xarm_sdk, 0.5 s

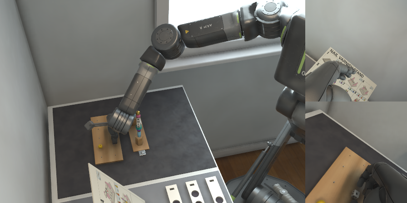R 440 -520 7, 5 -4 -100, -53 -85 0, 16, tips 17 25 106, 17 69 108, 6 44 74, -10 41 64, -21 39 59. L 511 105 386, -5 -98 -18, -100 5 1, 96, tips 15 12 123, 21 -106 124, 4 -106 125, -13 -107 122, -28 -104 102. Base. Camera 944 234 1088, -48 -51 -71, -73 69 0
right.set_servo_cartesian([439.9, -519.7, 7.2, 179.9, -3.7, -32.0])
right.set_gripper_position(140)
right.move_thumb(17.0, 25.4, 106.2)
right.move_index(17.2, 68.7, 107.5)
right.move_middle(6.1, 43.6, 73.6)
right.move_ring(-9.7, 41.2, 63.9)
right.move_little(-21.4, 38.9, 58.7)
left.set_servo_cartesian([511.1, 105.2, 386.4, 176.4, -79.9, -89.4])
left.set_gripper_position(850)
left.move_thumb(15.0, 12.0, 123.1)
left.move_index(21.1, -105.6, 124.2)
left.move_middle(4.0, -106.2, 125.3)
left.move_ring(-12.6, -106.9, 121.5)
left.move_little(-28.1, -104.4, 102.2)
base.move(0.0, 0.0, 0.0)

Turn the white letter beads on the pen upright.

right.set_servo_cartesian([440.7, -520.2, 84.1, 179.9, -3.7, -32.0])
right.set_gripper_position(144)
right.move_thumb(17.0, 25.5, 106.2)
right.move_index(17.2, 68.8, 107.5)
right.move_middle(6.1, 43.7, 73.8)
right.move_ring(-9.7, 40.1, 65.5)
right.move_little(-21.3, 39.0, 59.0)
left.set_servo_cartesian([511.1, 105.3, 386.4, 176.4, -80.0, -89.4])
base.move(0.0, 0.2, 0.0)
